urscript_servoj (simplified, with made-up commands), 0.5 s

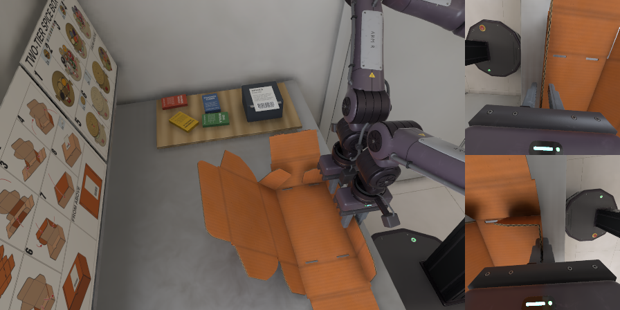R joints 109 26 -127 111 -58 4 81, 429 -109 900, 4 0 -100, -100 0 -4, 2. L joints 104 9 -117 100 -64 7 90, 429 1 913, 4 0 -100, 100 0 4, 22. Torso joints 756. Base. Camera 748 373 1653, -7 -65 -75, -99 16 -5
right: servoj([1.8950, 0.4518, -2.2104, 1.9361, -1.0045, 0.0653, 1.4185])
right: rq_move(249)
left: servoj([1.8146, 0.1624, -2.0411, 1.7474, -1.1093, 0.1237, 1.5695])
left: rq_move(203)
set_torso([0.756])
set_base([0.000, 0.000, 0.0000])

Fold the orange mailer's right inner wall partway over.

right: servoj([1.9028, 0.4987, -2.2286, 1.9539, -1.0024, 0.0609, 1.3838])
right: rq_move(255)
left: servoj([1.8527, 0.3320, -1.9174, 1.8029, -1.1617, 0.2658, 1.7267])
left: rq_move(254)
